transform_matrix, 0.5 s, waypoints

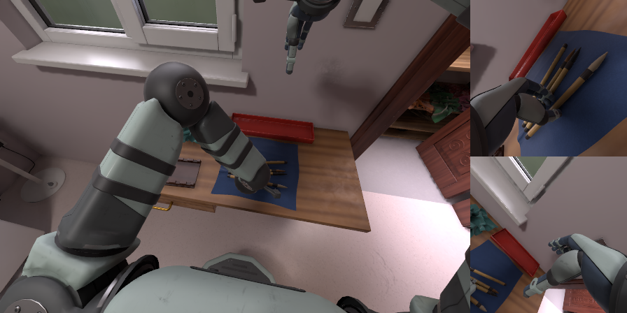R 527 -33 1219, 0 0 -100, 100 0 0, 81, tips 13 -10 103, 18 89 104, 3 90 105, -11 90 102. L 440 0 816, 1 0 -100, -100 5 -1, 18, tips 12 -24 105, 18 -54 105, 3 -57 105, -11 -55 103. Base. Head 10 55. Camera 125 12 1409, 56 10 -82, 17 -98 0
right matrix: 0.000 1.000 -0.002 0.527 1.000 0.000 -0.001 -0.033 -0.001 -0.002 -1.000 1.219; gripper: 0.081; thumb: 0.013 -0.010 0.103; index: 0.018 0.089 0.104; middle: 0.003 0.090 0.105; ring: -0.011 0.090 0.102
left matrix: -0.045 -0.999 0.009 0.440 -0.999 0.045 -0.001 0.000 0.001 -0.009 -1.000 0.816; gripper: 0.018; thumb: 0.012 -0.024 0.105; index: 0.018 -0.054 0.105; middle: 0.003 -0.057 0.105; ring: -0.011 -0.055 0.103
base: 0.000 0.000 0.000
head: 0.175 0.961

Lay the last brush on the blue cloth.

right matrix: 0.000 1.000 -0.002 0.516 1.000 0.000 0.000 -0.047 0.000 -0.002 -1.000 1.192; gripper: 0.072; thumb: 0.013 -0.002 0.104; index: 0.018 0.081 0.105; middle: 0.003 0.080 0.105; ring: -0.011 0.081 0.102
left matrix: -0.045 -0.999 0.008 0.440 -0.999 0.045 -0.002 0.001 0.001 -0.009 -1.000 0.824; gripper: 0.027; thumb: 0.012 -0.020 0.105; index: 0.018 -0.059 0.105; middle: 0.003 -0.061 0.105; ring: -0.011 -0.059 0.103
